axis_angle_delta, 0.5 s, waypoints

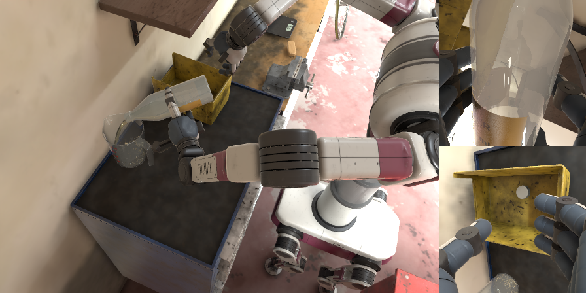R 608 9 234, 43 -29 -86, -90 0 -45, 42, tips 0 -30 145, 23 29 146, 0 29 147, -23 29 147. L 656 214 223, 64 -76 0, 22 19 96, 67, tips 0 43 145, 23 -41 146, 0 -42 147, -23 -43 147. Camera 326 771 957, 17 -53 -83, -92 -38 5

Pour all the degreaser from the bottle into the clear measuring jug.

right position: 0.0 0.0 0.0; gripper: 4.2; thumb: 0.0 0.0 -0.1; index: 0.0 0.1 0.0; middle: 0.0 0.0 0.0; ring: 0.0 0.0 0.0
left position: 0.8 0.7 1.6; rotation: -0.66 0.75 -0.01 7.8; gripper: 5.3; thumb: 0.0 -2.0 -0.3; index: 0.0 0.9 -0.1; middle: 0.0 1.1 -0.1; ring: 0.0 1.0 -0.1
